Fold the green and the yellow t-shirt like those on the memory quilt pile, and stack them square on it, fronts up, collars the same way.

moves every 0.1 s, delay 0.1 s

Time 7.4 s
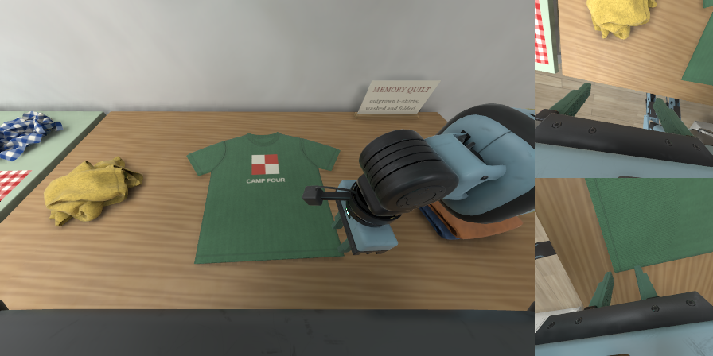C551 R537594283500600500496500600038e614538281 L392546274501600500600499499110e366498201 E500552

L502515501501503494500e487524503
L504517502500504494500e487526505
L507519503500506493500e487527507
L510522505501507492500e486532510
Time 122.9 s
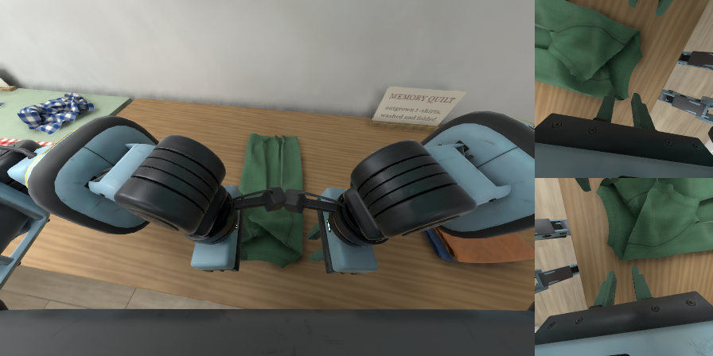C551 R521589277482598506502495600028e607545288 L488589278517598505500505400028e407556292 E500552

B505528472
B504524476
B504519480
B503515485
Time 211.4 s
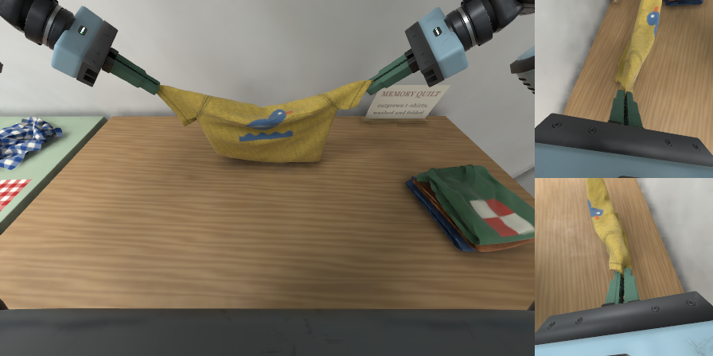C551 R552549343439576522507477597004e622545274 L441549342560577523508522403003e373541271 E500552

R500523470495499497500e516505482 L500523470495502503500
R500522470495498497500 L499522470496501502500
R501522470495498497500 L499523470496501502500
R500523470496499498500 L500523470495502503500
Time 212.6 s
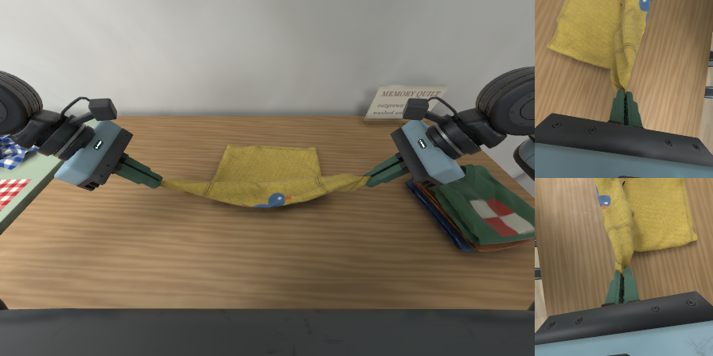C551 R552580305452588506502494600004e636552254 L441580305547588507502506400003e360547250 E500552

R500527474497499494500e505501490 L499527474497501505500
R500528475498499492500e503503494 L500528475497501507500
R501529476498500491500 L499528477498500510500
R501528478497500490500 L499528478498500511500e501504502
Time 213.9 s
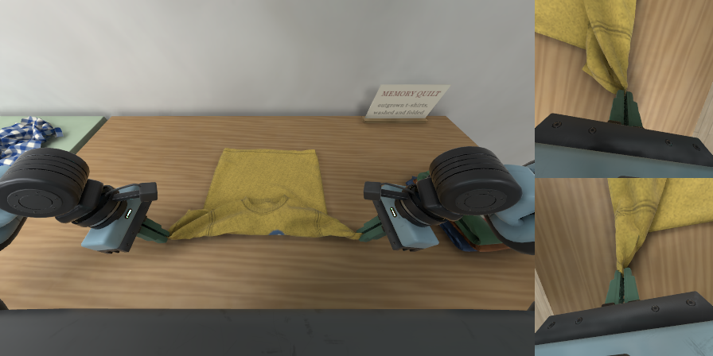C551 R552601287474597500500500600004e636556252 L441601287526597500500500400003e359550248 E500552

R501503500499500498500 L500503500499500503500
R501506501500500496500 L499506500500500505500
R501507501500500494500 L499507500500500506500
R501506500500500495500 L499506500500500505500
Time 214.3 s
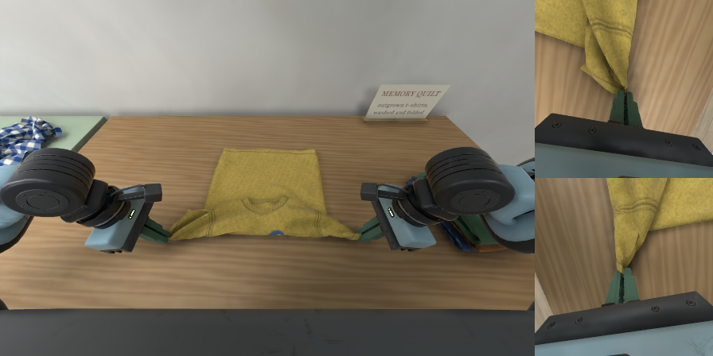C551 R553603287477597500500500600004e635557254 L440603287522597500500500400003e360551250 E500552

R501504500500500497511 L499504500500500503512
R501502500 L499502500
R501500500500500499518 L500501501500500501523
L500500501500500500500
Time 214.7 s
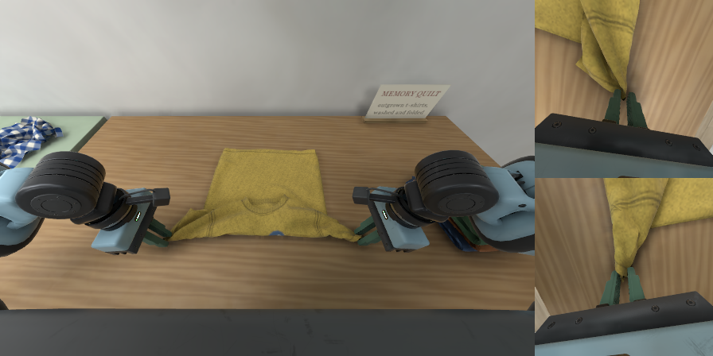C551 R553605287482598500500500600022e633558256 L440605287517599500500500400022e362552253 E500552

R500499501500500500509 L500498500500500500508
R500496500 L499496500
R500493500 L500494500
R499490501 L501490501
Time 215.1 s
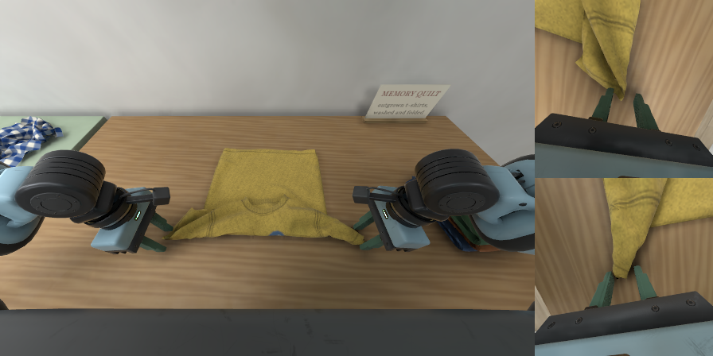C551 R553603287483598500500500600036e633557256 L440604287517599500500500400036e362551253 E500552

R497487503 L503487502
R493482505 L506482505
R490478508499502500500 L510478508499499500500
R486483511498505499500 L514483510498495501500
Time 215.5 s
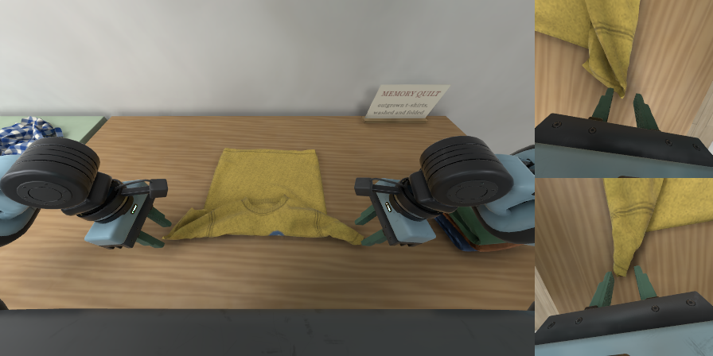C551 R552598288483598500500500600036e632556259 L441598288517599500500500400036e363550255 E500552

R483490512496508498500 L517489512497492502500
R479494514496510498500e477499528 L521494514496490502500
R475495516496511498500e476499528 L525495515496490502500
R471496517496511498500e470500530 L528496516496490502500
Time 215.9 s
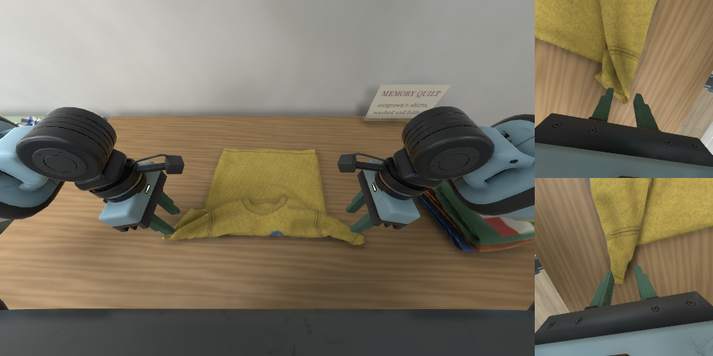C551 R543592294485599497513505599036e621555273 L450592294515599496513495401036e373550270 E500552

R468497518496510498500e466500530 L531497518496490502500
R466498520496509498500 L534498519496490502500
R466498520497509499500 L535498519497490502500
R473499515498507499500 L528499515498493501500
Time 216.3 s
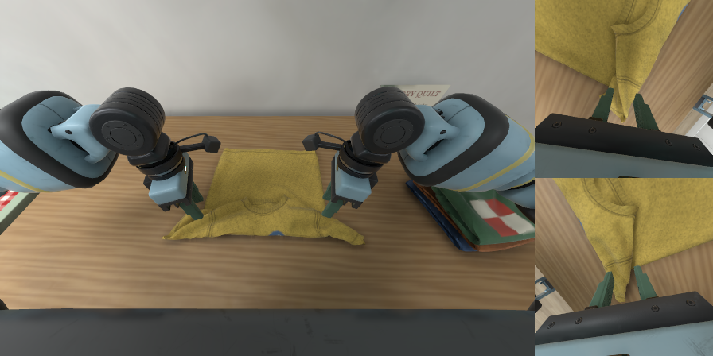C551 R529591303487599492528511595036e606555286 L464591302512599492528489405036e388550284 E500552

R482500510499505499500 L518500509499496500500
R491500505 L508500504499498500500
hold
hold
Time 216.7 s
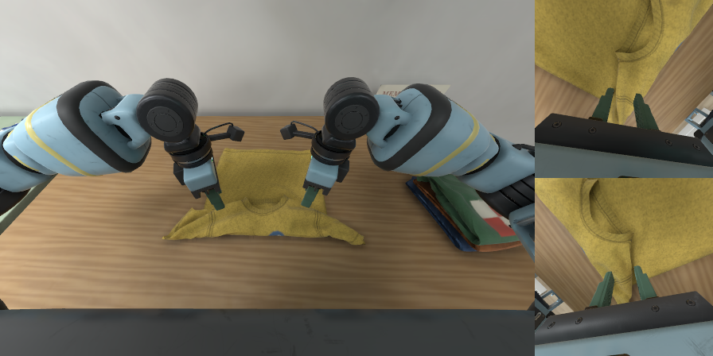C551 R522591306488599491534512593036e601555289 L471591305512599491534487407036e393551287 E500552

L500500500
hold
R500502499 L501503500
R500505498 L501506499501499500500e498499499
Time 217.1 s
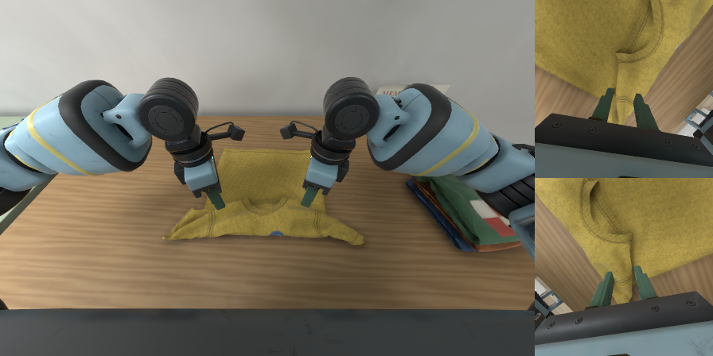C551 R522591306488599491534512593036e601555289 L471591306512599491533487407036e393551287 E500552

R500511498500501500500 L501511497
R500515498501502500500 L501515497501498500500
R500517498501502500500 L501518498501498500500
R500518498 L501519498501498500500
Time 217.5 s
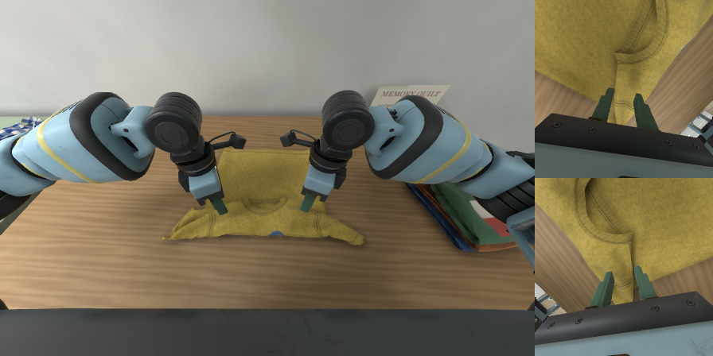C551 R522597305488599492536512593036e602559288 L472598304512599493536489407036e392553287 E500552

R500518499500501500500 L501518499
R500517500 L500517500
R500513500 L500513501
R500508500 L500508500
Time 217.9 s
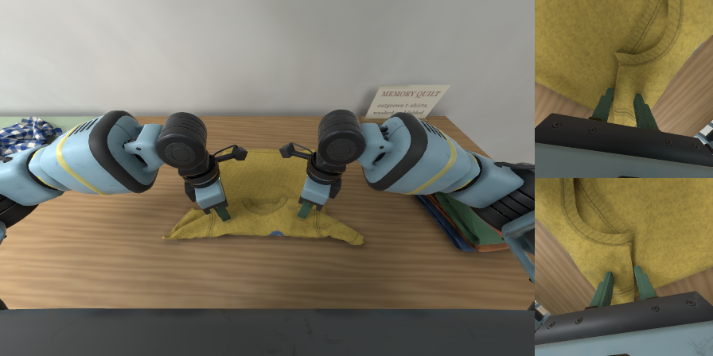C551 R522604305488599492536512592036e602562286 L472605304512599493537489408036e392557286 E500552

R500503500 L500503500
R500501500 L500501500
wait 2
R500501500
R500502501501500500500 L500501499
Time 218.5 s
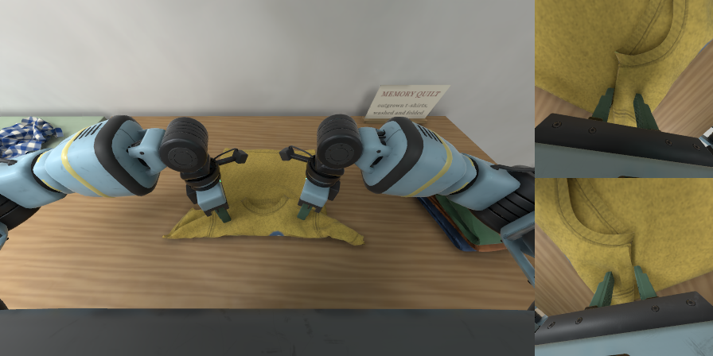C551 R522605305488599493536512592036e602563286 L472606304512599493537489408036e392557285 E500552

R500503501
hold
R500502500 L500501500
R500503500 L500502500
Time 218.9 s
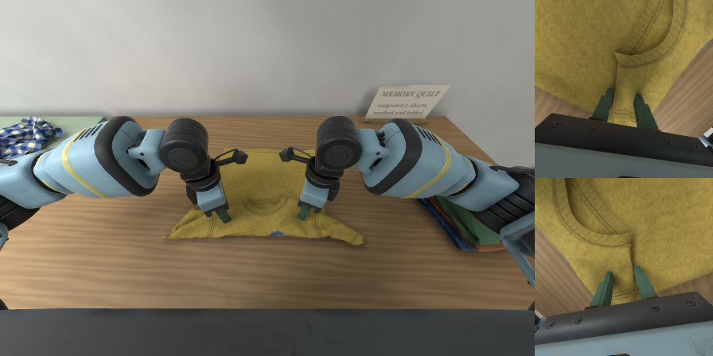C551 R522606305488599493536511593036e602563286 L472606304512599493537489408036e392558285 E500552

hold
R500502500
L500501500
hold
R500502500499500500493 L500502500500500499494
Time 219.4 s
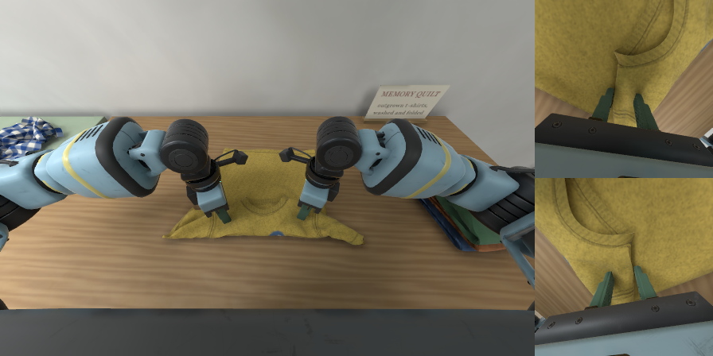C551 R522606305488599494536510593036e602563286 L472606304512599493537489408036e392558285 E500552

R501502501 L500502501499500499500
R501502502498500501490 L500501502498500500496
R501502503 L499502503498500500500
R501503503498500501496 L499502503498500499496
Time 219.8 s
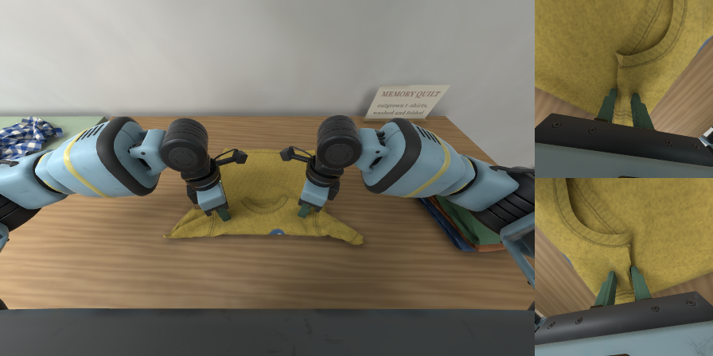C551 R522606306487599492536512592026e602563286 L472606305513599492536487408026e392558285 E500552

R501503502497500501500 L499502503497500499500
R501503502497500501495 L499502503497500499495
R501503503497500501500 L499502503497500499500
R501503502496500502496 L499503503496500498496
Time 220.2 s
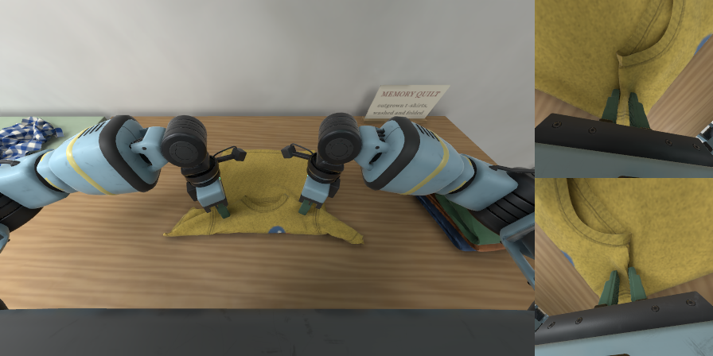C551 R523606307485598488536516592018e602564286 L471606306515598488536483408018e392558285 E500552

R501503503495500502500 L499503503496500498500
R501503503494500502496 L499503503495500498496
R501503503493499502500 L498503503493500498500
R501503502494499502495 L499503503494500498495
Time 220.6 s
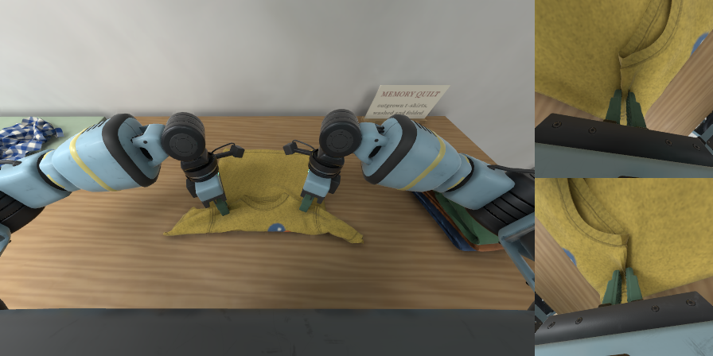C551 R523606308483597481536524590010e602564286 L471606307518597481536476410010e392559285 E500552

R501504502496500502495 L499503502496500498495
R501503500497500501500 L499503501497500499500
L499503501
L499502501
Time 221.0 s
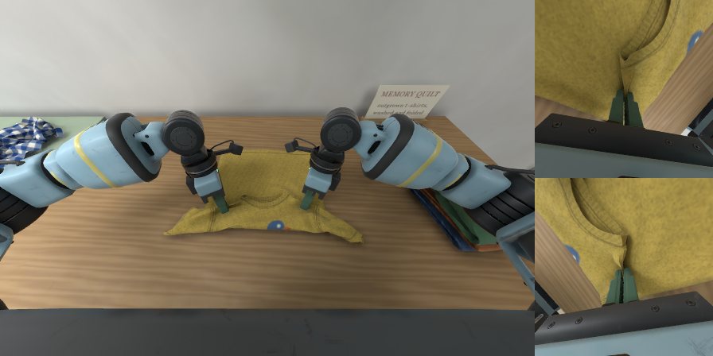C551 R523606309481595476534530589003e602565286 L471606307520595476535470411005e392560285 E500552

L499502501500500500490
hold
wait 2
R500500500500499500500 L499500500501501501500
R501497499501498499500 L499496500501502501500
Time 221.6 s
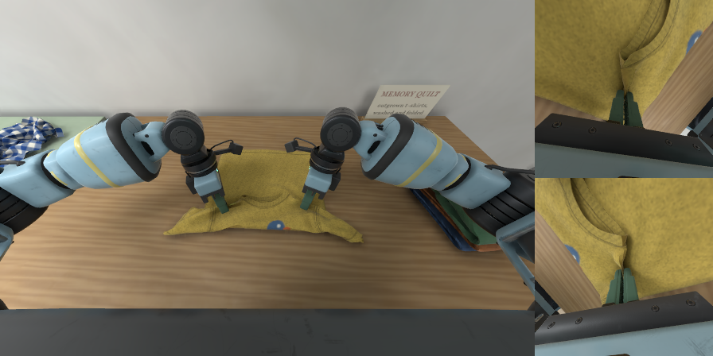C551 R523606309481595476534530589003e602565286 L471606307520595476534470411004e392560285 E500552

R501491498502496499500 L499490499502504502500
R500485496503495499500 L499484498503505502500
R500482495503494499500 L499481496503506502500
R500482493503494498500 L498482494503506502500
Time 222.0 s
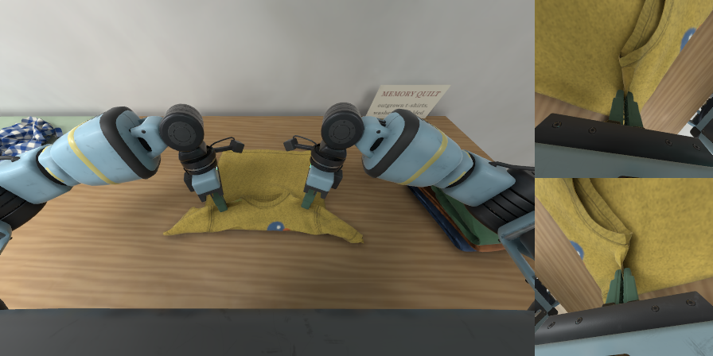C551 R523601307483596478529526592003e601562287 L471601306517596478529474408004e393557286 E500552

R501483492504494498500 L499483493504507502500
R501484491505493499500 L499484492505507501500
R501486490505493499500 L499485490505507501500
R501486488505493499500 L499486488505506501500
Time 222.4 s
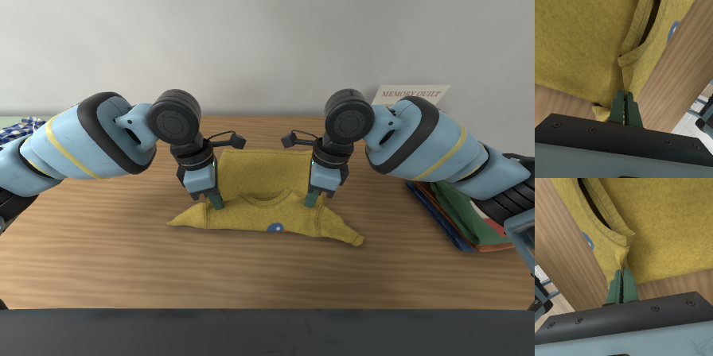C551 R524595304487597482522520595003e602559287 L470595303513598482522480404004e392554287 E500552

R501486487505494499500 L499487486505506502500
R501488486505494499500e503485501 L499488486505506502500
R501491489503495499500e505482501 L499492488503505501500
R501495493502497499500e503486501 L499495492502503500500
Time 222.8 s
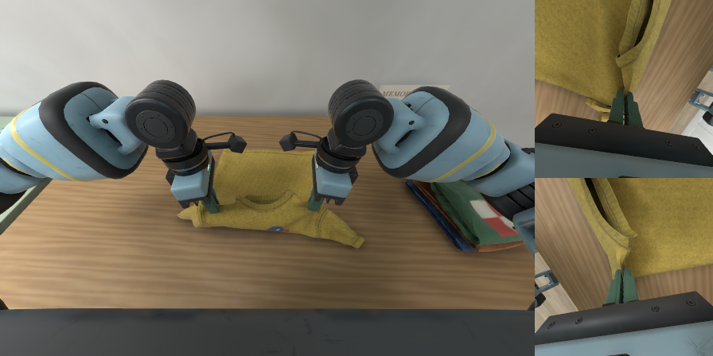C551 R524588298490599490511512599003e603553288 L470588297509599490512489401004e391550287 E500552

R500498497
hold
L500500500
hold
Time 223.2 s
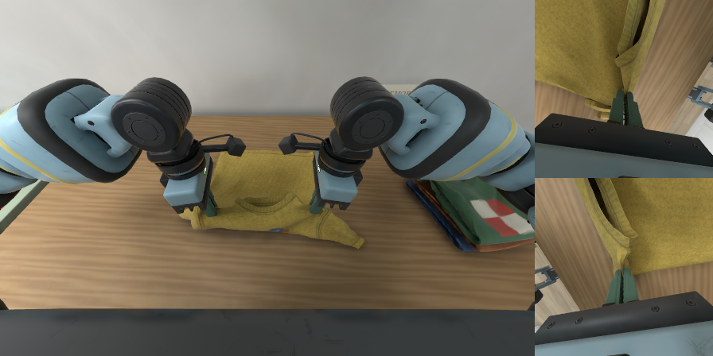C551 R524587296490599491510510599003e603551288 L470587296510599491511490401004e391549286 E500552

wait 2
B499500500
B490500500
B475500500
B462500500
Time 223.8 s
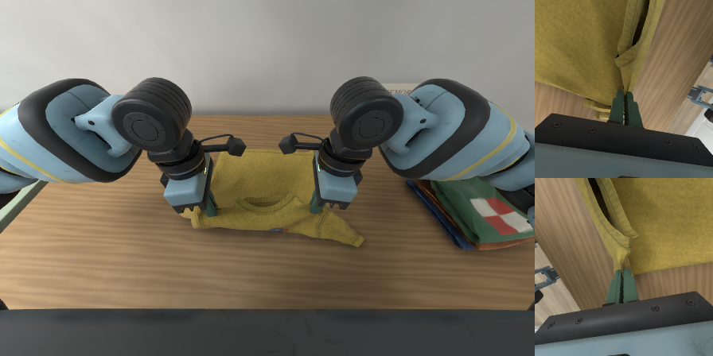C552 R524587296490599490510511599003e603551286 L470587295510599490511489401004e391549285 E500552

B458500499
L499499498 B466500499
B482500500
hold
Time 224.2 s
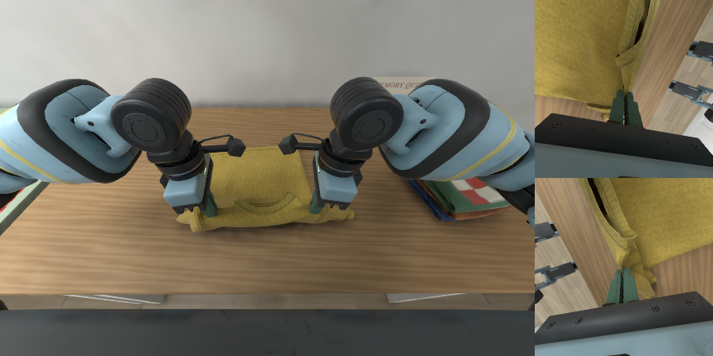C551 R524587297490599491510510599003e603551289 L470587296510599491511490401004e391550288 E500552

hold
hold
hold
hold
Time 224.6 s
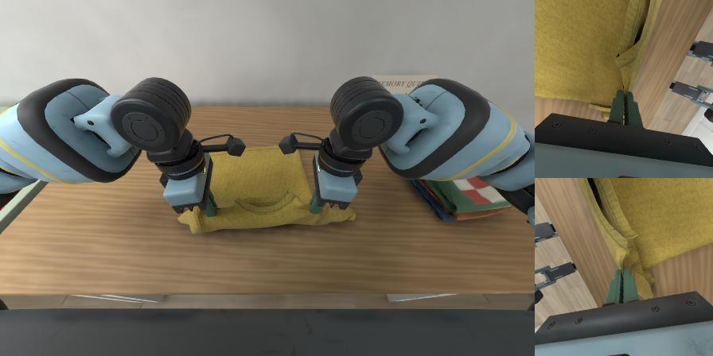C551 R524587296490599490510511599003e603551288 L470587296510599490511489401004e391549286 E500552

hold
hold
hold
R500501497501498500500 L500501497501502500500
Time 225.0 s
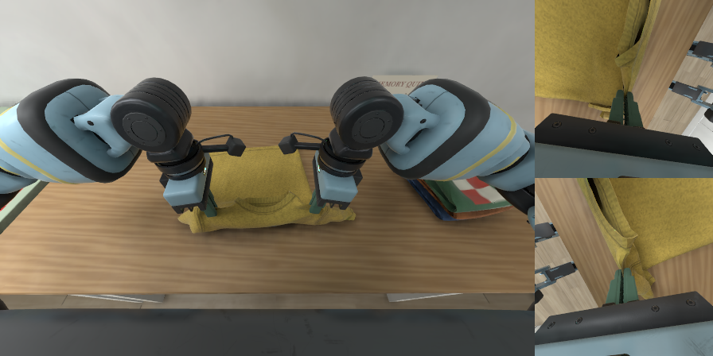C551 R524587296490599490510511599003e603551288 L470587296510599491511490401004e391549286 E500552

R500503495502496500500 L500503495502504500500
R500506491503494500500 L500506492503506500500
R501509488504492500500 L500509488504509500500
R501510487505490500500 L500511487505511500500
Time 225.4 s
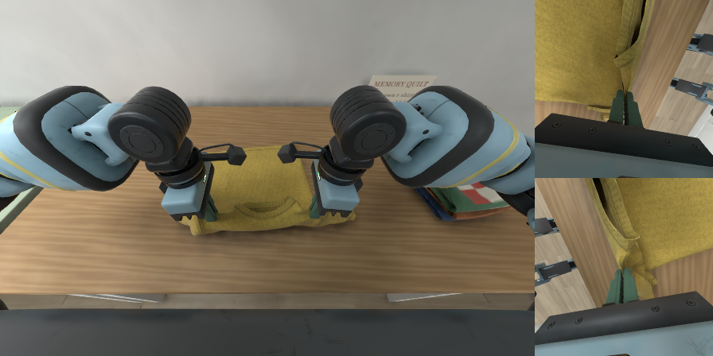C551 R524589293490599493503507600003e604552288 L470589293509599493504493400004e391550286 E500552

R500511488506489500500 L500511488505511500500
R500513489505491500500 L499512489505509500500
R500514490504493500500 L499514490505507500500
R501515491504493500500 L500515491504507500500
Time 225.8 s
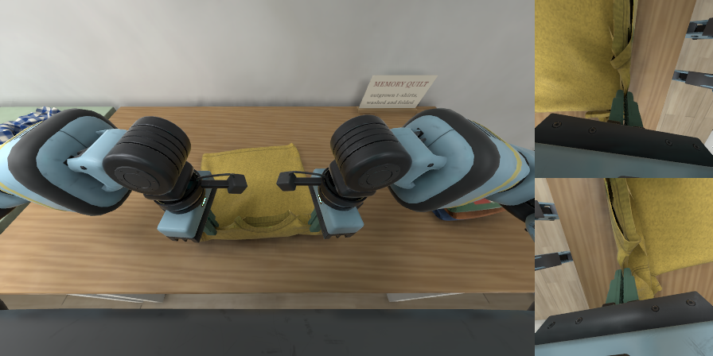C551 R524594288491600500489499599003e605554287 L470594288509600500489501401004e390553285 E500552

R501515492504493500500 L500515492503506499500
R500515493504494500500 L500515493503506499500
R500515494503495500500 L500515494504506500500
R500512497502496500500 L500512496503504500500
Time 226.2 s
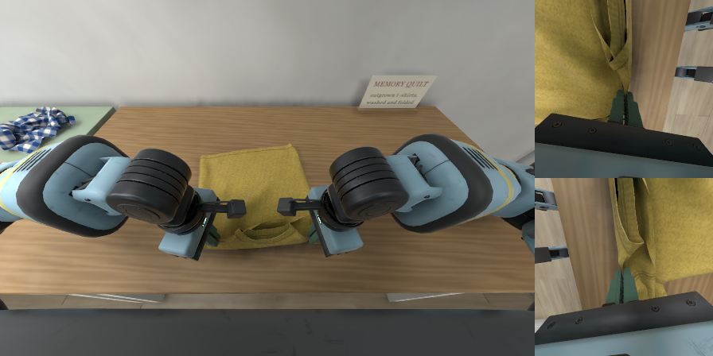C551 R524602285490599505478493597003e606559285 L470602284510599505478507403004e389558283 E500552

R501508498502498500500 L500508497501502500500
R500504499 L499504499
hold
hold
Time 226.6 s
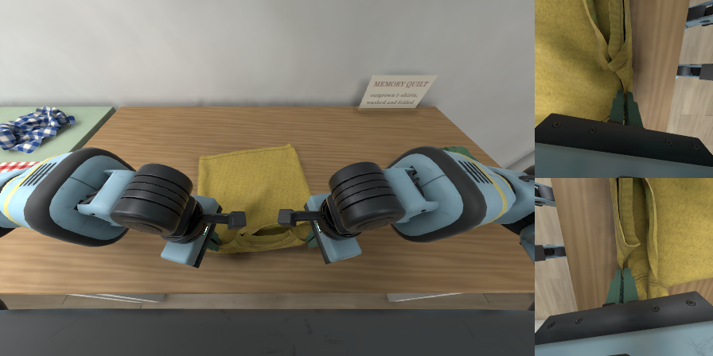C551 R524604284490599507476491597003e606560284 L470604283510599506477508403004e388559283 E500552

hold
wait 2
R501495501 L500495501501500500500
R501489503500501500500 L500489503501499500500
R500481505500502500500 L499481505500498500500
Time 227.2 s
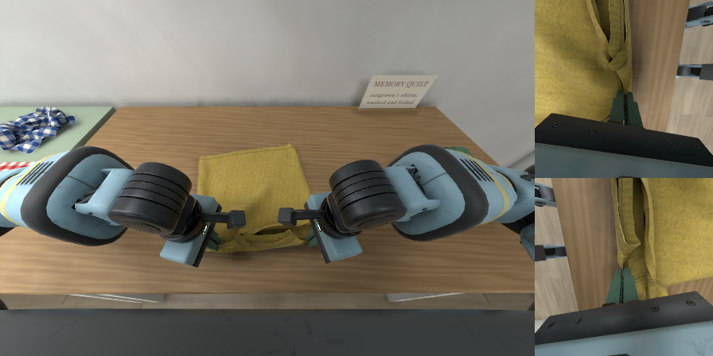C551 R524601285489599507477491597003e606559285 L470602284511599507478509403004e388558283 E500552

R500474506500504500500 L499474507500497501500
R500469508500504499500 L499470509500496501500
R500468509500504499500e496478506 L500469510500496501500e504478507
R500469510500504500500e497478505 L500469511501496501500e503477505
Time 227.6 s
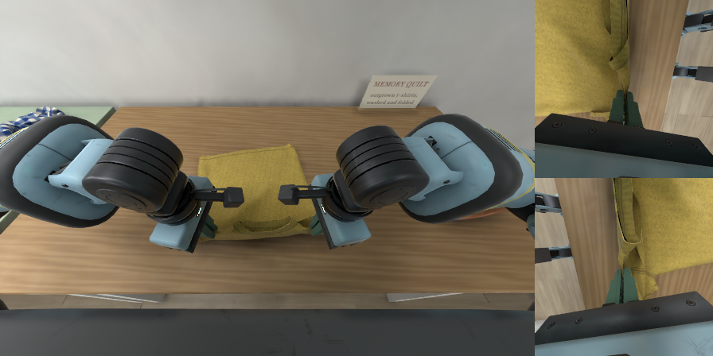C551 R524589288490599507483491598003e605551287 L470589288509599507483509402004e390550285 E500552

R501470512501504500500 L500469512502497500500
R501470513503502500500 L500470513503499500500
R500470514505500500500e498475502 L499470514505500500500
R500470516506500500500e501468500 L500470516507500499500
